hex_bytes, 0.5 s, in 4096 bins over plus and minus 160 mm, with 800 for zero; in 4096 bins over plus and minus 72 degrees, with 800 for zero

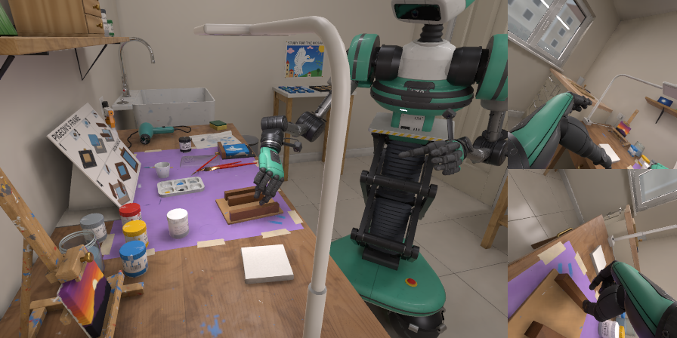R 21 410 726, -47 86 -19, 37 0 -93, 11, tips 15 28 124, 15 65 125, 6 43 74, -9 40 66, -21 39 59. L 405 260 677, -98 12 -18, -13 35 93, 96, tips 15 12 123, 21 -106 124, 4 -106 125, -13 -107 122, -28 -104 102. Base. Camera 1223, 0 41 91, 100 -1 0

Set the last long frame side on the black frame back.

7FF80090B80480D7FCE1D800800800800800800800800800800800800800800800800800800800800800000800800800800800800800800800800800800800800800800800800
